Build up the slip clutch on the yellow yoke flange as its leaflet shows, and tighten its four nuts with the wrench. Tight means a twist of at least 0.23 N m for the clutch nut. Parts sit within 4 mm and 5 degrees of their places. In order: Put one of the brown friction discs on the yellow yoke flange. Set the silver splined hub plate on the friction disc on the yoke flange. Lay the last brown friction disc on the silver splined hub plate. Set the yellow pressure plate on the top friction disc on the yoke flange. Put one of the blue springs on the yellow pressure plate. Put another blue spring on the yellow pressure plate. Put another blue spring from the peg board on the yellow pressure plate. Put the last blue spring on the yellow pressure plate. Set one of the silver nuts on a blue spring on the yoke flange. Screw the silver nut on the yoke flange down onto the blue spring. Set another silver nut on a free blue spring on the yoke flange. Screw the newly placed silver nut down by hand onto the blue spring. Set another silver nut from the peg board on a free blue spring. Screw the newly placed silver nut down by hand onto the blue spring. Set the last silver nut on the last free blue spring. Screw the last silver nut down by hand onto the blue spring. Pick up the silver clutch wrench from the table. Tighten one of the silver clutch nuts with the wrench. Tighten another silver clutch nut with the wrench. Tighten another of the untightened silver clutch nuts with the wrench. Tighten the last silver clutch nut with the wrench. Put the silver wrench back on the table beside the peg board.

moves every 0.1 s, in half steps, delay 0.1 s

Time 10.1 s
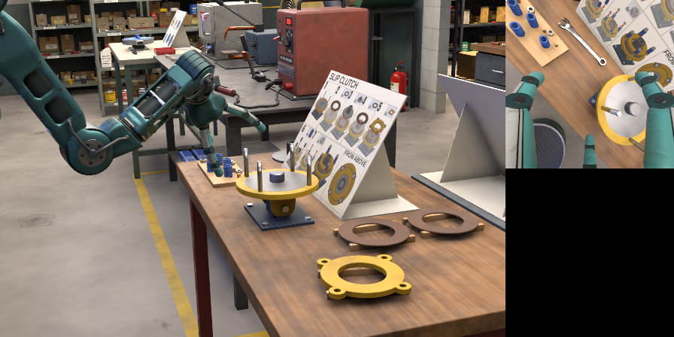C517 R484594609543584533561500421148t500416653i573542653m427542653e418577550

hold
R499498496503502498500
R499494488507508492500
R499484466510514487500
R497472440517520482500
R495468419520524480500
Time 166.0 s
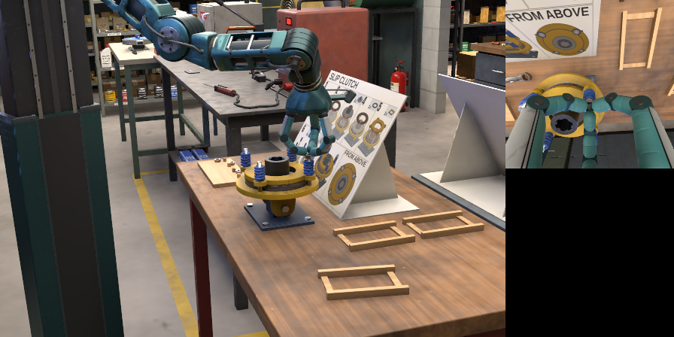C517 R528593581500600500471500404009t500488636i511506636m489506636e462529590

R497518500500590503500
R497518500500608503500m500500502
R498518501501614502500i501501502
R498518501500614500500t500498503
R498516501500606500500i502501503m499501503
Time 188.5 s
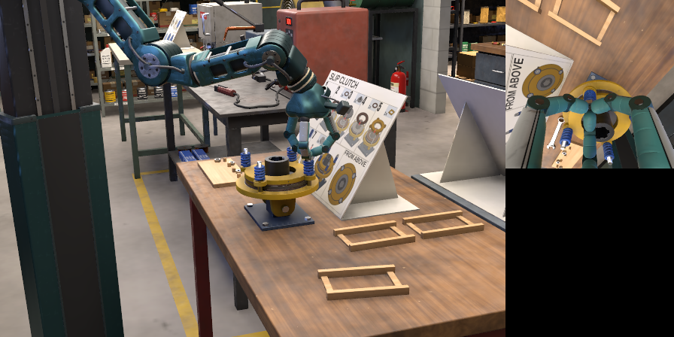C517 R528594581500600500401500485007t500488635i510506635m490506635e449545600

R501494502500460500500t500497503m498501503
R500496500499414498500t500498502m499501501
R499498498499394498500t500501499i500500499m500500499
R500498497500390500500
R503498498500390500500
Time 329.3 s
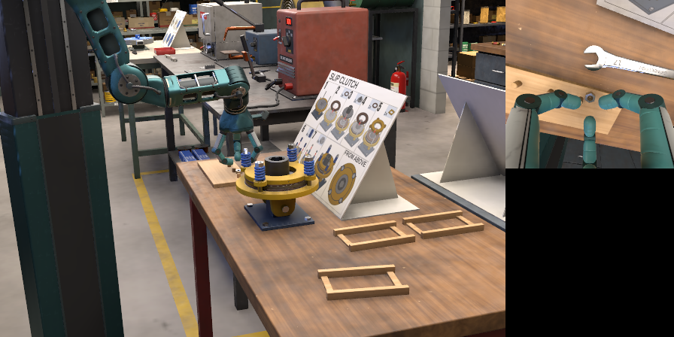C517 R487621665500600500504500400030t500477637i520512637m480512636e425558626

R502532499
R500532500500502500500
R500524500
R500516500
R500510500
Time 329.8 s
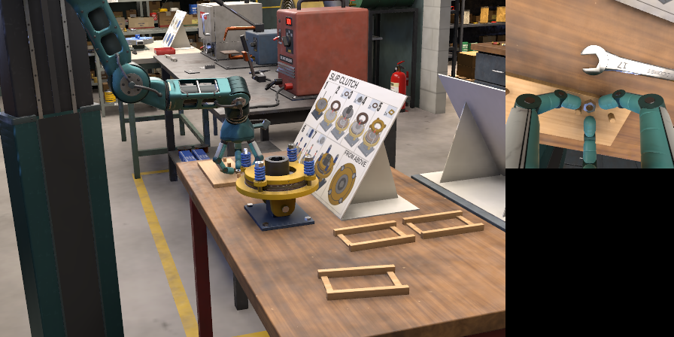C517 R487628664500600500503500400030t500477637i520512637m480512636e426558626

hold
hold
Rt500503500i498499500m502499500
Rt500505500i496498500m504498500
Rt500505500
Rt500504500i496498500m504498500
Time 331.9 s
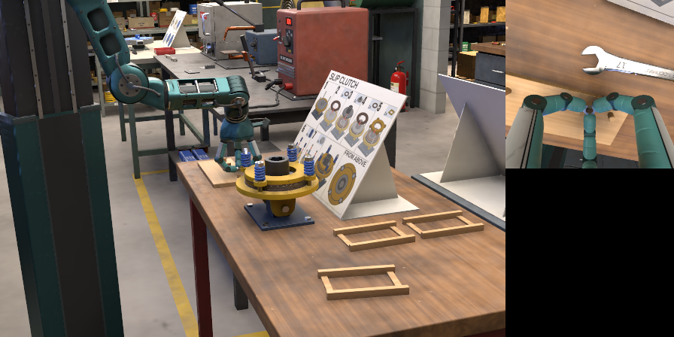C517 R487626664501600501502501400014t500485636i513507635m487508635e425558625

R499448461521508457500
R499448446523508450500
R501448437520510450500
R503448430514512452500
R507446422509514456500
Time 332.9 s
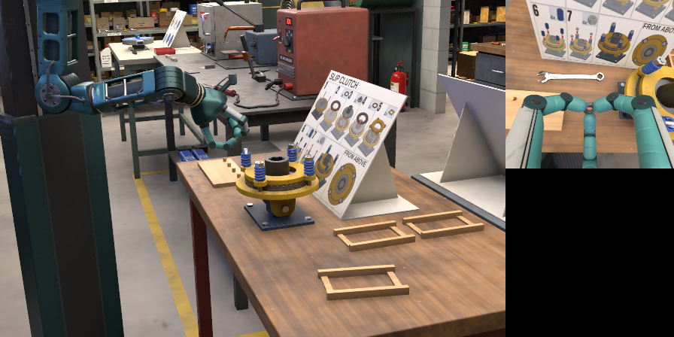C517 R490595630563577510491520402014t500485636i513507635m487508635e388561620

R517464412490516540500
R516474421494516549500
R515484429497514557500
R513494440501510559500t500503498i497497498m503497498
R511504452503510555500i497497498m503497498
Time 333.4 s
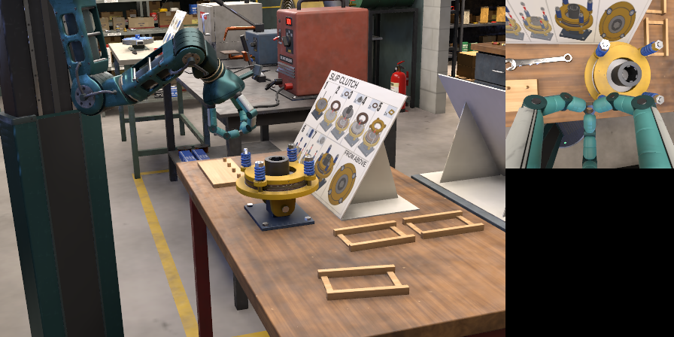C517 R493588608532595498473507404014t500485636i513507635m487508635e413561613

R507512470504508539500i497497498m503497498
R502514486504504525500i497497498m503496498
R499510496501502512500i497497498m503496497
Ri497497498m503496497
Ri497497498m503496497
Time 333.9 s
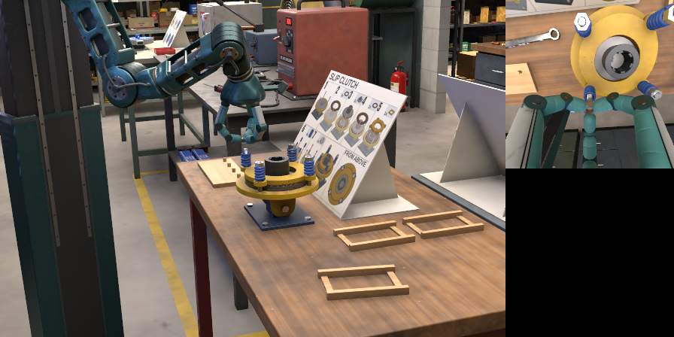C517 R493590600500600500467500406013t500485635i513507635m487507635e430556606

Ri497497498m503497498
Ri497497498m503497498
Ri497497498m503496498
Ri497497498m503496498
Ri497497498m503496498
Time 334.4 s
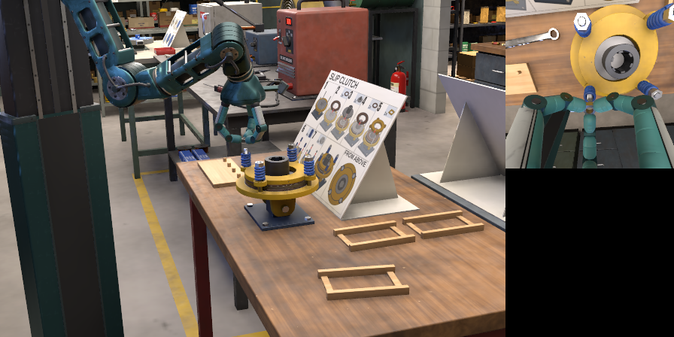C517 R493590600500600500467500406013t500485635i513507635m487507635e430556606

R500500500i497497498m503496497
R502506499i497497498m503496497
R502512499i497497498m503496497
R502518499i497497498m503496498
R502520499i497497498m503496498
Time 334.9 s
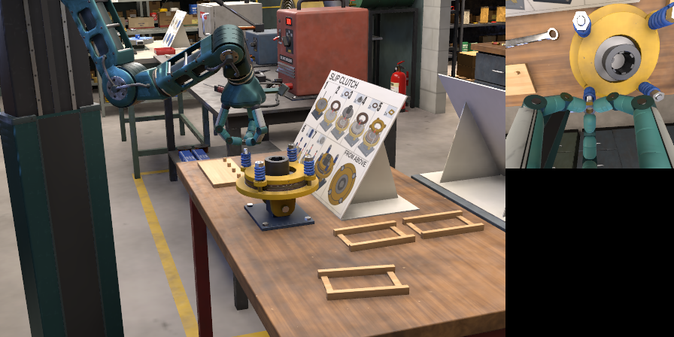C517 R494592600500600500467500406013t500485635i513507636m487507635e430556606

R502516499i497497498m503496498
R502510499i497497498m503496497
Ri497497498m503496497
R502500499500500500500i499498499m502497498
R502500499i498497499m503496498
Rt500502499i500498499m502497498
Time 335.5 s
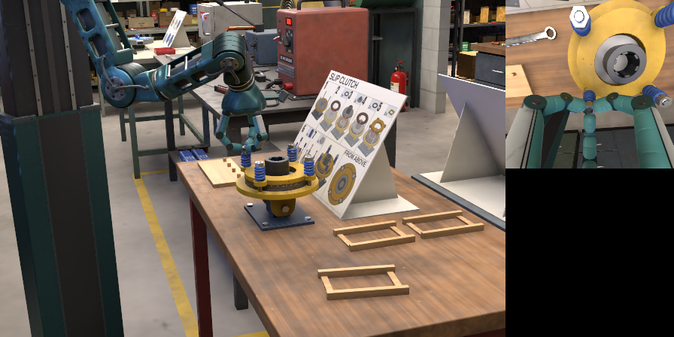C517 R494595600500600500467500406013t500485635i513507635m487508636e429556606

R502500499500506500500i499498499m503496498
R502502499500534500500t500503498i498497498m503496497
R502504499500566500500i498497498m504496497
R500504500500580500500i498497498m504496497
R500504500500582500500i498497499m504496498
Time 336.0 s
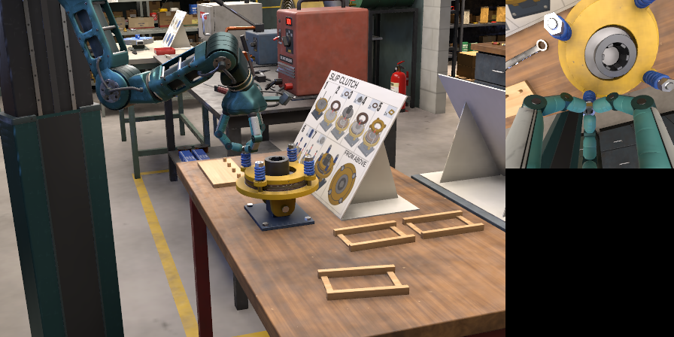C517 R494595600500600500438500421013t500485635i512507635m487508635e426558608

R502504499500584500500i498497499m503496498
R502502499500584500500i498497499m503496498
R500502500500582500500i498497499m503496497
R500504500499578498500i498497498m504496497
R502502499499548498500i498497498m503496497
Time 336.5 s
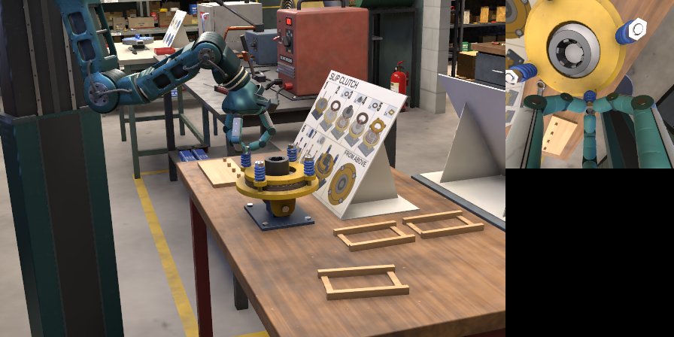C517 R494596600500600501401500487013t500485635i513507635m487508635e417560613

Ri498497499m503496498
Ri498497499m503496498
Ri498497499m504496498
Rt500502500i498498499m503497498
Rt500501500i499499500m501499500
Rt500499500i501500500m499500500
Rt500498500i501501500m499501500
Rt500498500i502501500m498501500
Rt500498500i502501500
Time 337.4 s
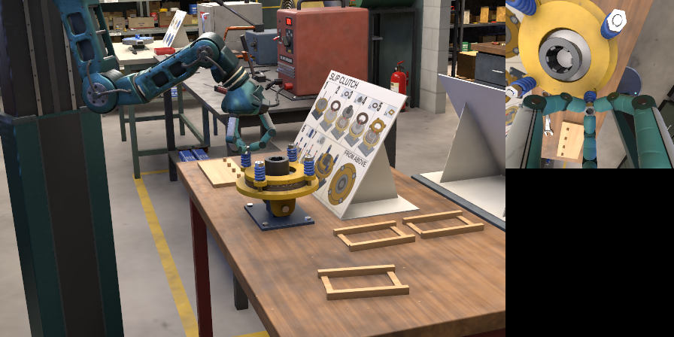C517 R494596600500600500400500500016t500484635i514508636m485508636e416561614

hold
hold
R500498500
R500488500
R498476501
R500480500i501500500
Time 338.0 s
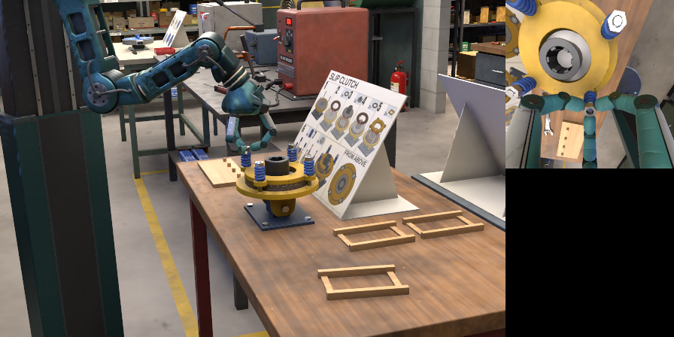C517 R494595600500600500400500500019t500482635i515509636m484509636e416561614

Rt500499500m499500500
R500498500t500498501
Ri501501500
Ri501501501
Rm499500501
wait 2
R500500500500456503500t500505500i496497500m504498500
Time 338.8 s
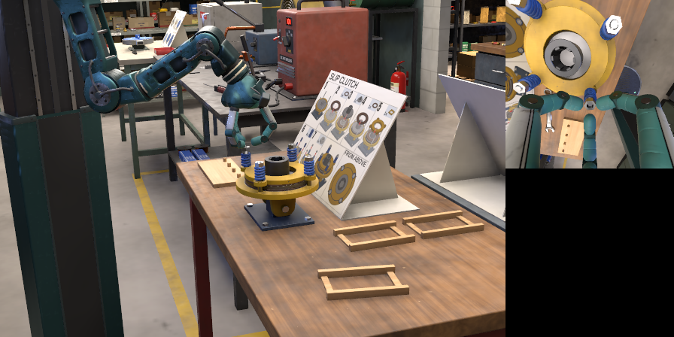C517 R494592600500600500400500500022t500480636i517510637m483510636e417560614

R500500500500410503500
R502500499502392499500i495497500m505497500
R502500499502390499500t500499500i499499499m501499499
R502500499502390499500t500503498i494497496m506497496
R500502500502398499500t500501500i499499500m501499500
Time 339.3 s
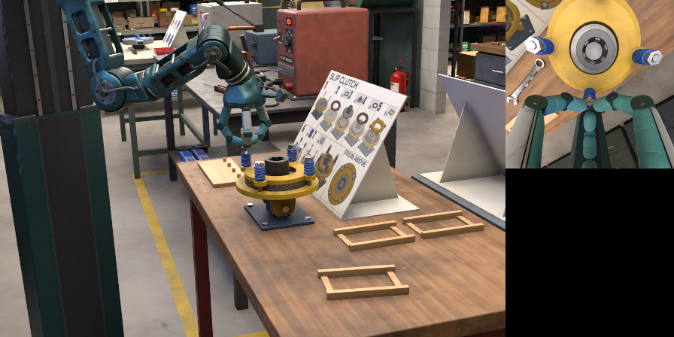C517 R494592600500600500426499433013t500485636i512507637m487507637e423559609

R500512500500436500500t500502499i496498498m504498498
R500522500501484502500t500506496i491495494m509495494
R500518500501542502500t500500501i499500500m501500500
R497514500500588503500t500501501i499499500m501499501
R496512501500608503500i499499501m501500501
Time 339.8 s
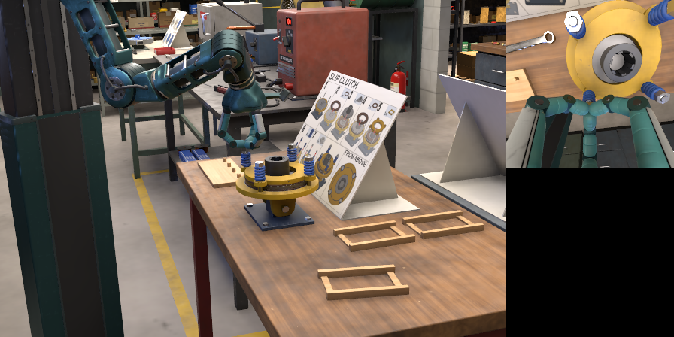C517 R494594600500600500454501411001t500490632i507504632m493504632e428557607

R496512501501612502500t500500501i498499500m502499500
R496512501500614500500t500501501i497498499
R497510502498606501500
R500498503500566500500t500500501i498499500
R500488503500518500500t500500502i499499501m500500501
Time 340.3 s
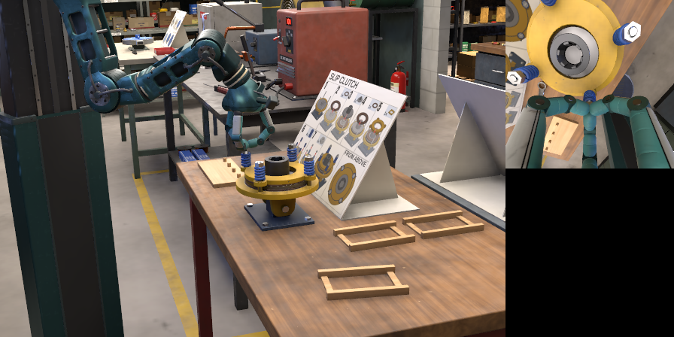C517 R494594600500600500401500490001t500490633i507504633m493504632e417560613

R500488500500460500500i500500501
R499492498500414500500t500497503i504502503m496503504
R500498497500398497500m496502503
R502498499500434497500
R502498499500476500500
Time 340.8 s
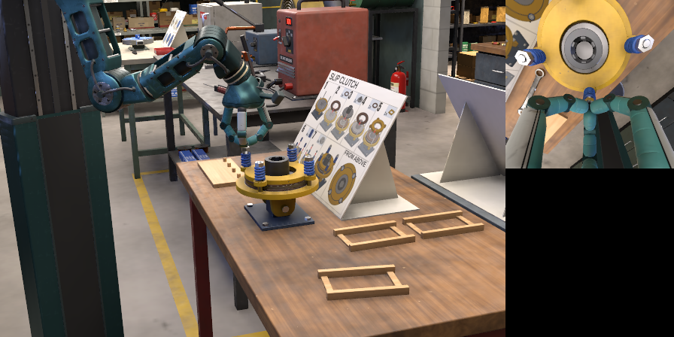C517 R493592600500600500413500450006t500488636i510506636m491505636e420559611

hold
hold
R500500500500500500500
R500500500500494500500
R501500502500466500500
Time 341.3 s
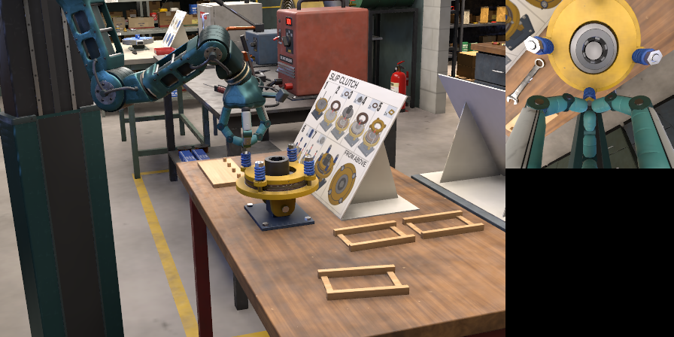C517 R494592600499600500419500441009t500487637i511506637m489506636e422559610

R501500502500438500500
R500500500500424500500
R502502499500426500500
R500514500502454499500
R500522500501492502500
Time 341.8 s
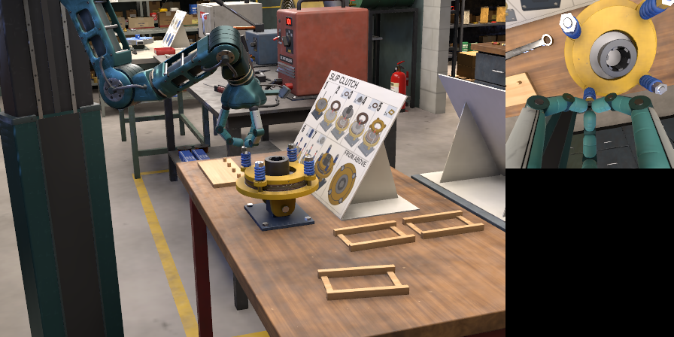C517 R494592600500600499460499408009t500487637i511506637m489506636e429557607

R497518500501544502500
R497518500501588502500
R497518500500608503500
R498516501500612503500i502501502m499501502
R498516501500614500500t500498503i502501503m499501503
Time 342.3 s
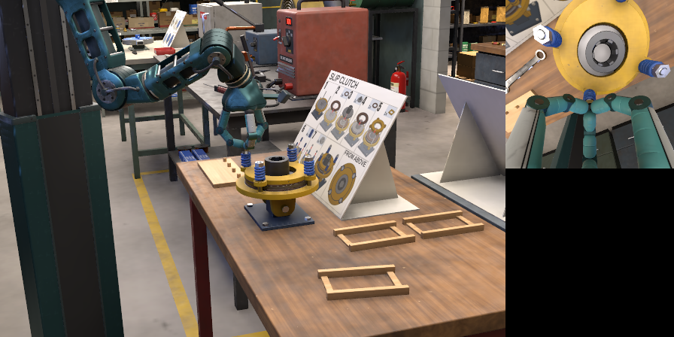C517 R494594600500600500424500435007t500488635i510506635m490506635e423559609

R498514501500606500500
R500502500500566500500t500497504m498501504
R501492502500518500500i503502504
R501492502500460500500
R500496500500414500500i501500500
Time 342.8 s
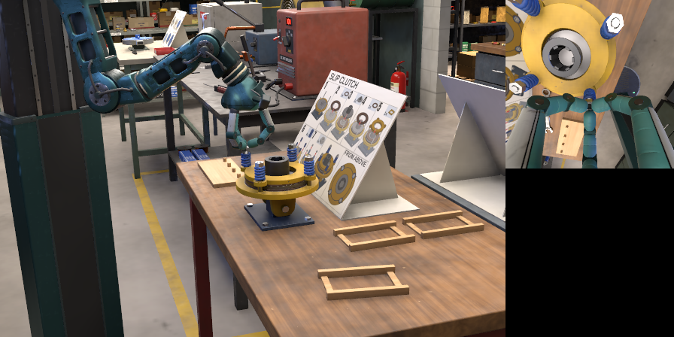C517 R494593600500600500400500498010t500487637i511507637m489506638e417560613

R499498498500394500500t500501499i499499498m500500499
R500498497502392499500t500501498m501500498
R502498499502390499500
R503502500500398500500t500501499
R504512499500436500500
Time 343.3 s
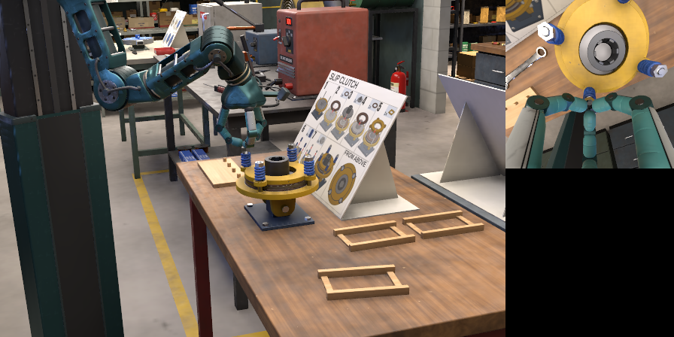C517 R493592600500600500442500419010t500487637i511507637m489506637e425558608

R502522499500484500500
R497518500500544500500
R497516500501588502500t500499502
R498516501501608502500i501501502m499500502
R500516500501612502500t500498503m499501503
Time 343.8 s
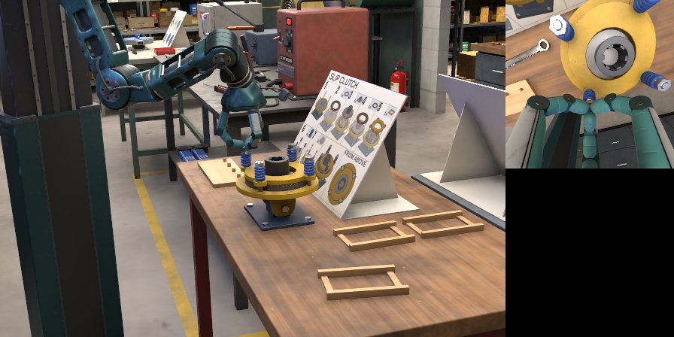C517 R494594600501600500438500421007t500489634i510506635m490506634e425558608

R498516501501614502500i502501503
R498512501500606500500t500497504m498501504
R500502500500568500500i502501504
R501492502500518500500t500496504i503502504
R500492500498460501500m498501503
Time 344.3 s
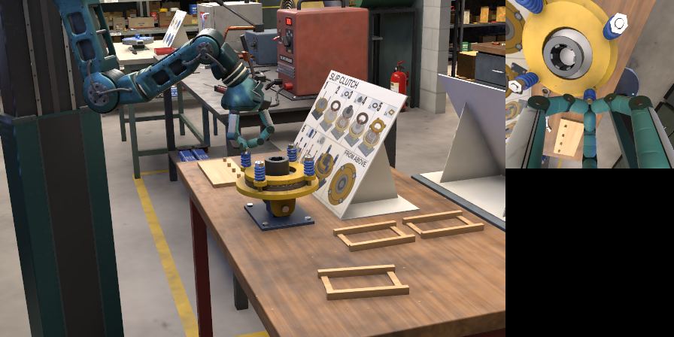C517 R494593600500600501400500499007t500488636i510506636m490506636e417560613

R502496499499414498500i501501500m499500500
R502498499499394498500t500501499i499500499m500500499
R502498499500390500500t500502498i499499498m501500498
R502498499500390500500
R502502499502398499500
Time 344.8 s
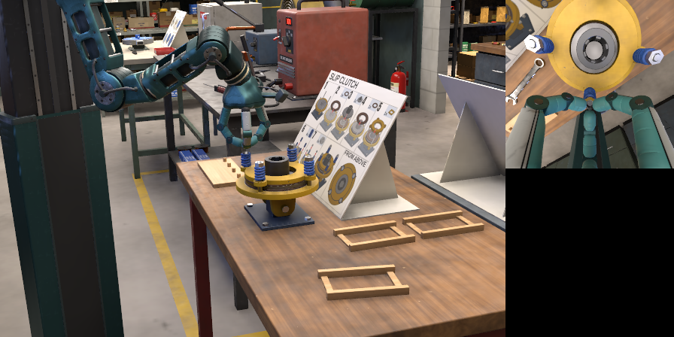C517 R493592600500600499426499433011t500486638i512507638m488507637e423559609

R502512499503436500500
R502522499501486502500
R499518498498544501500
R497518500498588501500
R498516501501608502500
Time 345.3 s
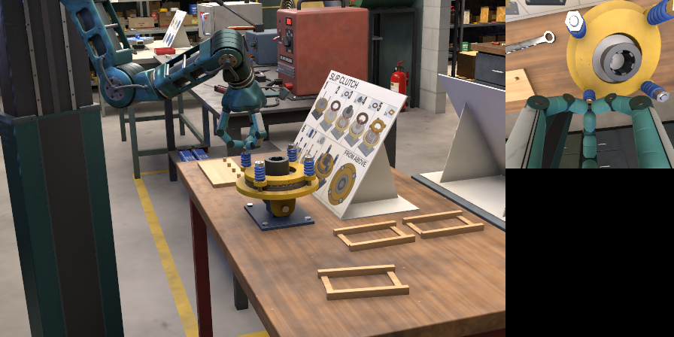C517 R494594600501600500454500411008t500488635i510506635m489506635e427557607

R498516501501612502500t500499503m499501503
R498516501501614502500t500498503i501501503
R498512501500606500500t500498504
R501502502500566500500t500497504i502501504m498501504
R501492502500518500500t500497504
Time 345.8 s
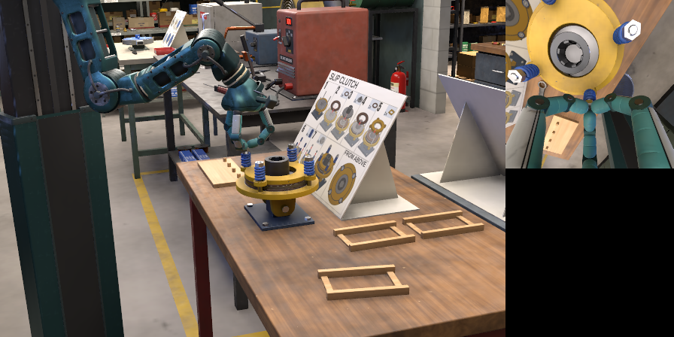C517 R494594600500600500401500490006t500489635i510506635m490506635e417560613

R500492500498460501500
R502496499499414498500i501500500m499500500
R502498499499396498500t500501499i500500499m500500499
R499498498500392500500t500501498i499500498m501500498
R502498499500390500500
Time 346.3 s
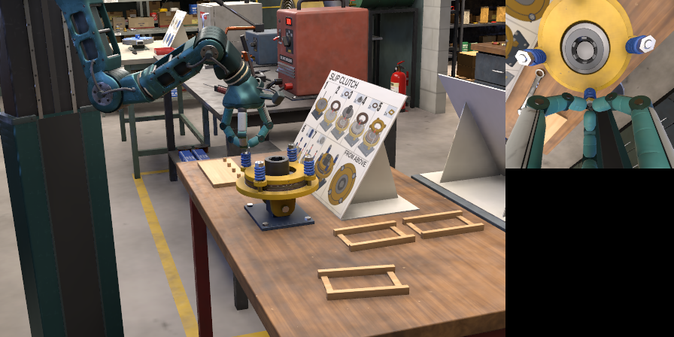C517 R494593600500600499414499449011t500486639i512507638m488507638e420559611

R504502499502398499500
R502512499503436500500
R500522500501484502500
R497518500498544501500
R497516500498588501500
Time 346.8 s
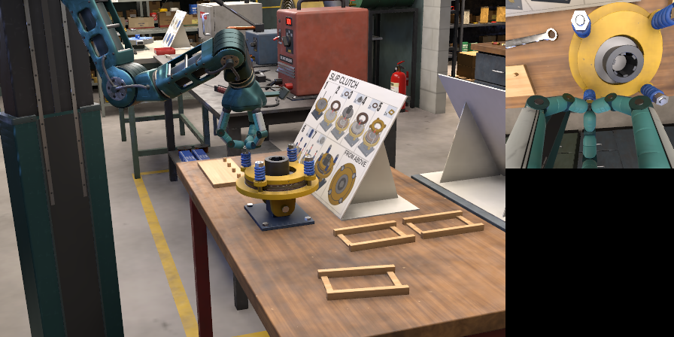C517 R494594600500600500465500406008t500488635i510506635m489506635e429556606

R497516500501608502500i501501502m499500502
R500516500501612502500t500499503m499501503
R500516500500614500500t500498503i502501503
R500514500500606500500t500498504
R500504500500566500500i502501504m498501504
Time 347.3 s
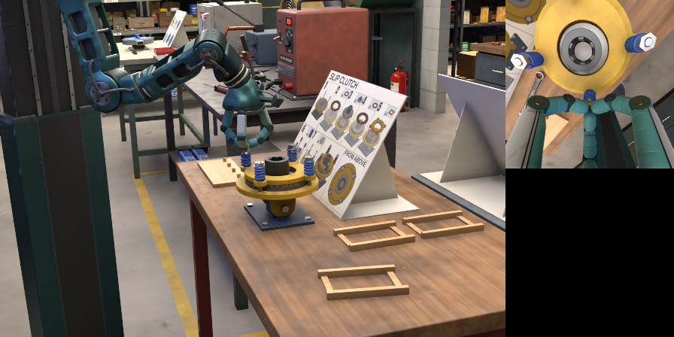C517 R494594600500600500404500472007t500489635i510506635m490506635e418560612

R500494500500526500500t500497504i503502504
R500492500
hold
Rt500499500i499500499m500500499
Rt500501498i499499498m501500498
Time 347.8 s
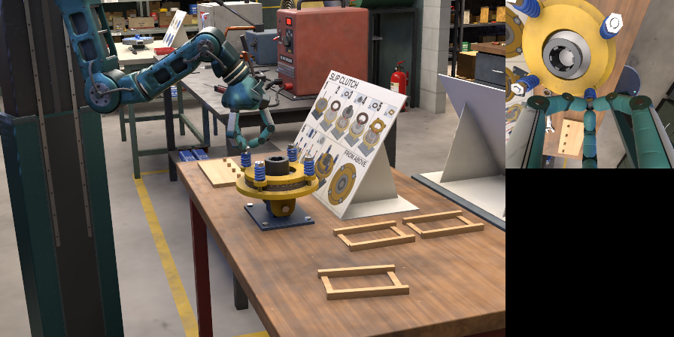C517 R494593600500600500400500501012t500486639i513507639m488507638e417560614

R500498500
hold
hold
hold
R500500500500454500500
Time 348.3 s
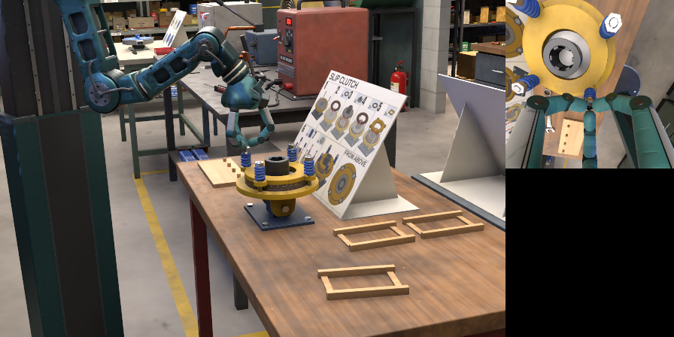C517 R494592600500600500400500501010t500487637i511507637m489506636e417560614

R500500500500408500500
R500500500500392500500
R502500499500390500500
R502500499500390500500
R502502499500398500500
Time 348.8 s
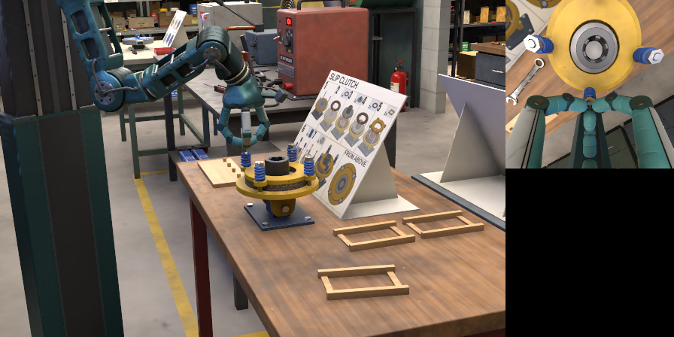C517 R493593600500600499426499433010t500487637i511507637m489506636e423559609

R502512499501436502500
R500522500503484500500
R497520500501542502500
R497518500500588503500
R498516501500610503500
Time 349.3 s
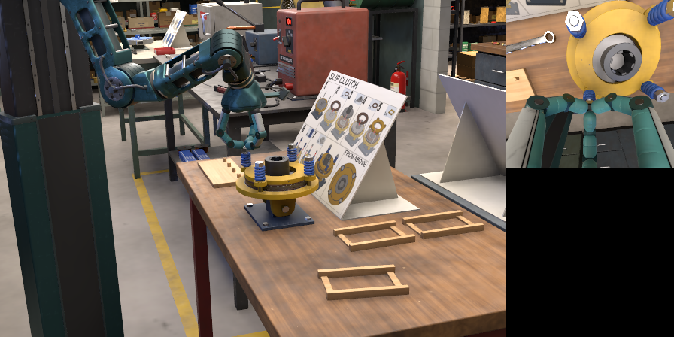C517 R494594600501600500455500411008t500488635i510506635m489506635e427557607

R498516501501612502500t500499503m499501503
R498516501500612500500i501501503
R498514501500606500500t500498504
R501502502500566500500i502501504m498501504
R501492502500518500500t500497504
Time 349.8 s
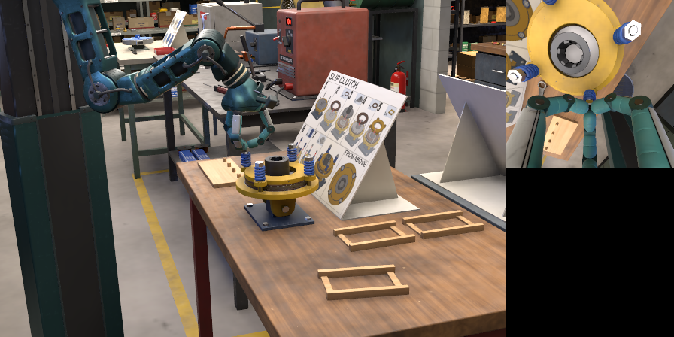C517 R494594600500600500401500490006t500489635i510506635m490506635e417560613

R500492500500460500500m498501503
R500496500500416500500i501500500m499500500
R500498500500394500500t500501499i500500499m501500499
R500498497499390498500t500501498i499500498m501499498
R502498499499390498500
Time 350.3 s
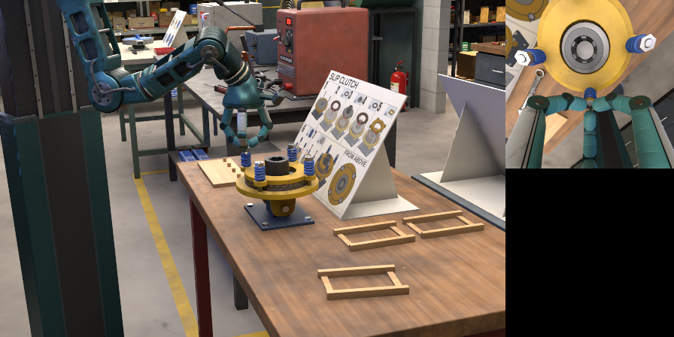C517 R493593600499600500414499450011t500486639i512507638m488507638e421559611

R503502500500398500500
R502514499501436502500
R502522499503484500500
R499518498501542502500
R497518500500588503500
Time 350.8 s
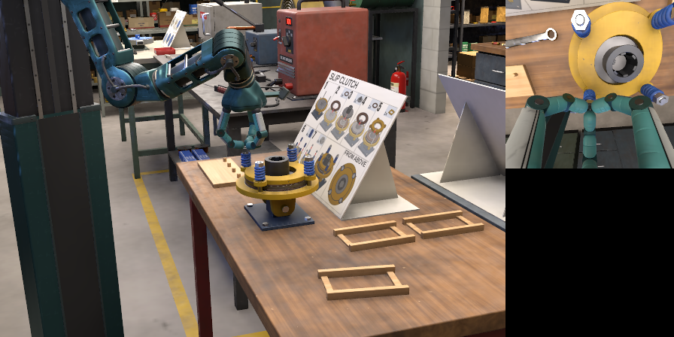C517 R494594600501600500465500406008t500488635i510506635m489506635e429556606

R498516501500610503500
R500516500500614500500i502501503m499501503
R500516500500612500500t500498503m498501503
R500514500500604500500t500498504
R500502500500568500500m498501504
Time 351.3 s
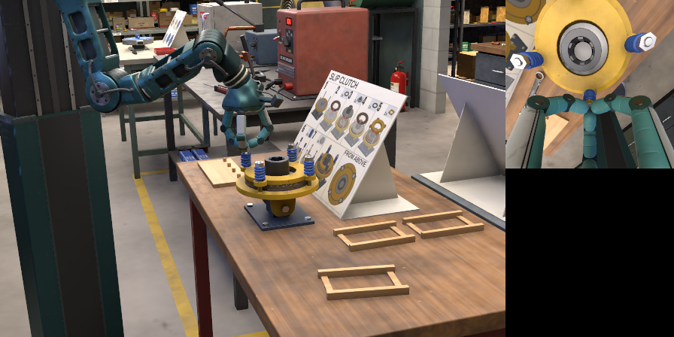C517 R494594600500600500404500471006t500488635i510506635m490506635e418560612

R501492502500518500500t500497504i503502504
R500492500500460500500m498501503
R500496500499416498500i501500500m499501501
R500498500499394498500t500501499i499499499m500500499
R502498499500390500500t500501498i499499498m501500498
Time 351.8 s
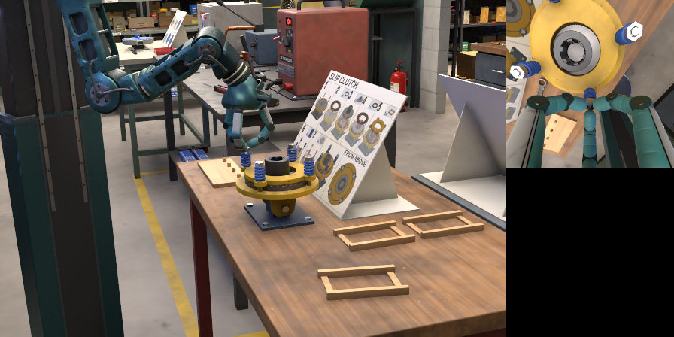C517 R494593600500600500405500468012t500486639i512507638m488507639e418560612

R503498498500390500500
R503502498500398500500t500501499
R502514499500436500500
R500522500501486502500
R497518500501544502500
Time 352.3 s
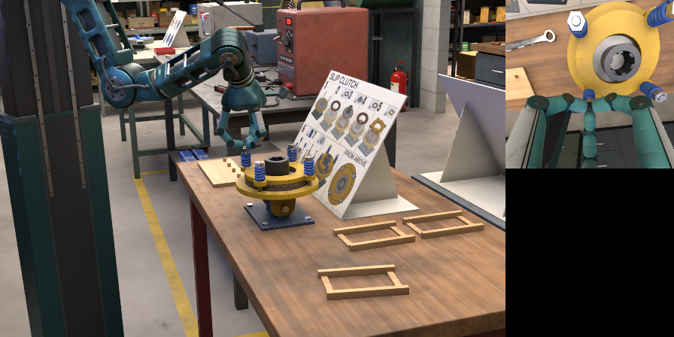C517 R494594600501600499466500406009t500488636i511506636m489506636e429556606

R497518500501588502500
R498516501501608502500t500498502
R498516501500612503500t500498503i501501503m499501503
R498516501498614501500t500497503
R500514503500606500500t500497504
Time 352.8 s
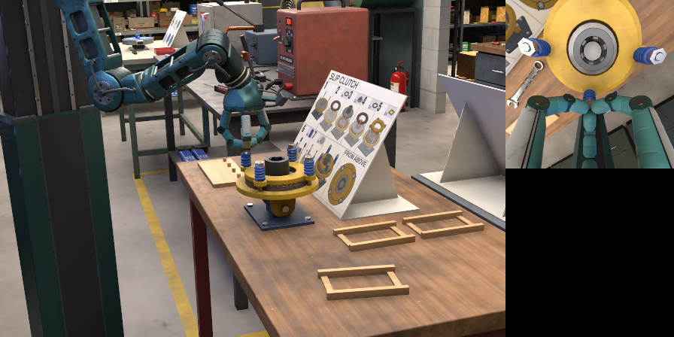C517 R494594600500600500412500452007t500489634i510506635m490506634e420559611

R501502502500566500500m498501504
R501492502500518500500t500497504i503501504
R503492500499460498500t500497503
R502496499499414498500i501500500
R499498498500394500500t500501499m500500499
